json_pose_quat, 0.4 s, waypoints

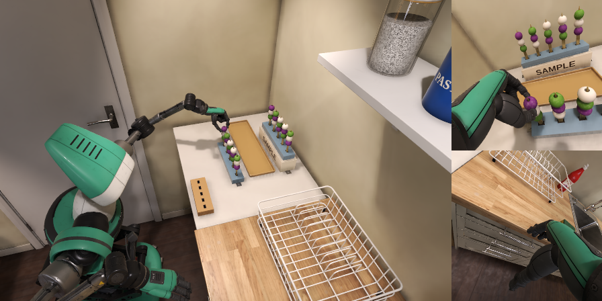R 401 -356 93, 0 0 -100, 100 0 0, 96, tips 15 -12 123, 21 106 124, 4 106 125, -13 107 122, -28 104 102. L 634 409 115, 32 -22 -92, -88 -42 -21, 14, tips 16 -25 124, 15 -64 126, 6 -44 67, -10 -42 60, -21 -40 54. Base. Camera 541 -723 988, 7 74 -67, 100 -9 0
{"right": {"position": [0.401, -0.356, 0.093], "rotation": [0.000, -0.708, -0.706, 0.000], "gripper": 0.096, "thumb": [0.015, -0.012, 0.123], "index": [0.021, 0.106, 0.124], "middle": [0.004, 0.106, 0.125], "ring": [-0.013, 0.107, 0.122], "little": [-0.028, 0.104, 0.102]}, "left": {"position": [0.634, 0.409, 0.115], "rotation": [0.005, 0.820, -0.537, 0.198], "gripper": 0.014, "thumb": [0.016, -0.025, 0.124], "index": [0.015, -0.064, 0.126], "middle": [0.006, -0.044, 0.067], "ring": [-0.010, -0.042, 0.060], "little": [-0.021, -0.040, 0.054]}, "base": [0.000, 0.000, 0.000]}

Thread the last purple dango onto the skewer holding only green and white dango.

{"left": {"position": [0.633, 0.410, 0.116], "gripper": 0.019, "thumb": [0.016, -0.022, 0.124], "index": [0.015, -0.068, 0.126]}}
